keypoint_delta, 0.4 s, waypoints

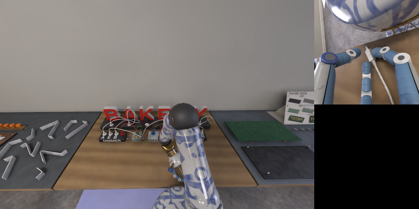R 164 694 251, 49 66 -57, -43 75 51, 26, tips 0 -21 147, 18 10 147, -18 10 147. Base. Camera 717, 0 58 82, 100 0 0

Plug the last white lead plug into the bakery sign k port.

R501504498497505503501498498t500503500i497498499m503499500 B500500500
